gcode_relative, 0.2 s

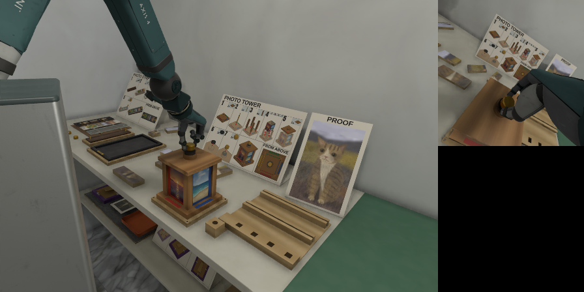R 312 -428 209, 17 5 -98, 24 -97 0, 15, tips 12 25 125, 16 66 126, 7 44 70. Base. Camera -406 -129 535, 80 -45 -39, -47 -88 5

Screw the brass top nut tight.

G91 G1 X0.0 Y0.0 Z0.0 A0.0 B0.0 C0.0 S19.5
M100 (thumb) -2.1 -2.4 -0.8
M100 (index) 2.4 2.6 -0.8
